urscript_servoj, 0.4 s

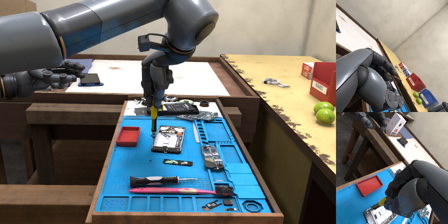R joints 70 29 -27 46 88 -93 -69, 697 -134 128, 0 8 -100, -4 100 8, 4, tips 16 34 123, 24 56 124, 6 54 125, -14 43 56. L joints 121 14 -127 114 -145 100 60, 549 22 159, 89 -45 -2, -45 -89 -5, 43, tips 17 -17 124, 26 -76 125, 6 -76 125, -13 -40 67. Torso joints 496. Camera 451 -746 353, 39 85 -36, 91 -40 3
servoj([1.2230, 0.4978, -0.4638, 0.7988, 1.5398, -1.6218, -1.2044]) # right
rq_move(244) # right
set_thumb([0.016, 0.034, 0.123]) # right
set_index([0.024, 0.056, 0.124]) # right
set_middle([0.006, 0.054, 0.125]) # right
set_ring([-0.014, 0.043, 0.056]) # right
servoj([2.1172, 0.2530, -2.2140, 1.9880, -2.5331, 1.7505, 1.0435]) # left
rq_move(141) # left
set_thumb([0.017, -0.017, 0.124]) # left
set_index([0.026, -0.076, 0.125]) # left
set_middle([0.006, -0.076, 0.125]) # left
set_ring([-0.013, -0.040, 0.067]) # left
set_torso([0.496])

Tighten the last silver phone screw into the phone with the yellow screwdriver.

servoj([1.2209, 0.4962, -0.4644, 0.7966, 1.5381, -1.6189, -1.2073]) # right
rq_move(255) # right
set_thumb([0.017, 0.042, 0.121]) # right
set_index([0.024, 0.051, 0.122]) # right
set_middle([0.006, 0.049, 0.123]) # right
set_ring([-0.013, -0.040, 0.066]) # left
